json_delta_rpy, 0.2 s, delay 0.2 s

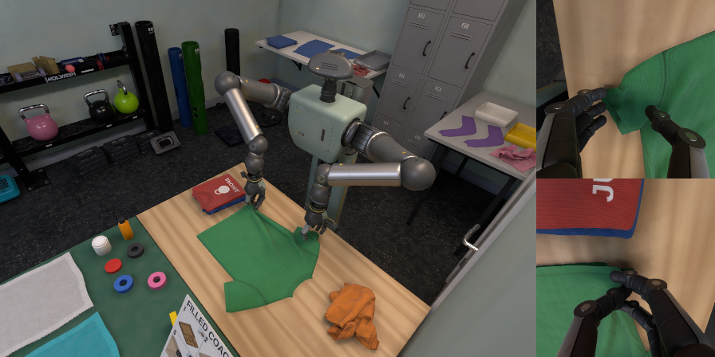R 450 -37 839, -1 0 -100, -100 7 1, 0, tips 0 0 141, 23 -11 139, 0 13 149, -23 -10 140. L 398 248 843, -1 -1 -100, 100 -6 -1, 56, tips 0 38 145, 23 -35 147, 0 -36 147, -23 -35 147. Base. Camera 1107 645 1824, -55 -51 -66, -70 72 3

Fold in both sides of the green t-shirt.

{"left": {"position": {"x": -0.3, "y": -0.7, "z": -1.5}, "grip": 0.45}}
